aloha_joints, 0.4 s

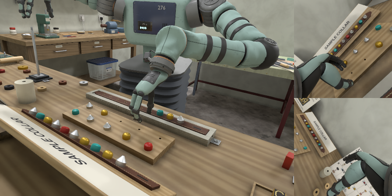R joints 90 98 -60 131 -123 87 -145, 442 -276 276, 0 0 -100, 100 0 0, 81, tips 13 -10 103, 18 89 104, 3 90 105. L joints 56 48 -49 107 66 -87 74, 541 133 59, -1 0 -100, -97 26 1, 38, tips 13 -14 105, 20 -64 105, 5 -64 106. Torso joints 228. Camera 981 290 299, -87 -30 -39, -34 94 6
[0.986, 0.842, -0.857, 1.869, 1.156, -1.515, 1.294, 0.47, 0.013, -0.014, 0.105, 0.020, -0.064, 0.105, 0.005, -0.064, 0.106, 1.569, 1.710, -1.050, 2.288, -2.151, 1.520, -2.537, 1.00, 0.013, -0.010, 0.103, 0.018, 0.089, 0.104, 0.003, 0.090, 0.105, 0.228]

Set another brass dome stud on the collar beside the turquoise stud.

[1.081, 0.716, -0.865, 1.595, 1.140, -1.424, 1.145, 0.47, 0.013, -0.013, 0.105, 0.020, -0.064, 0.105, 0.005, -0.065, 0.106, 1.569, 1.713, -1.049, 2.290, -2.149, 1.519, -2.536, 1.00, 0.013, -0.010, 0.103, 0.018, 0.089, 0.104, 0.003, 0.090, 0.105, 0.228]
